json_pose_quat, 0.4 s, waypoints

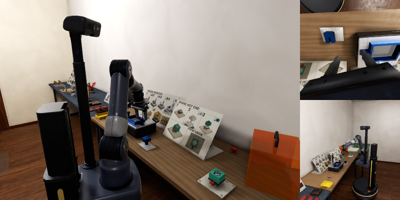R 302 420 181, 14 10 -99, -56 83 0, 67. Base. Camera 3 -748 649, 29 92 -27, 95 -30 -1
{"arm": {"position": [0.302, 0.420, 0.181], "rotation": [0.082, -0.293, 0.952, 0.027], "gripper": 0.067}, "base": [0.000, 0.000, 0.000]}

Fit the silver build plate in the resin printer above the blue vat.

{"arm": {"position": [0.295, 0.396, 0.171], "rotation": [0.107, -0.604, 0.790, -0.009], "gripper": 0.070}}
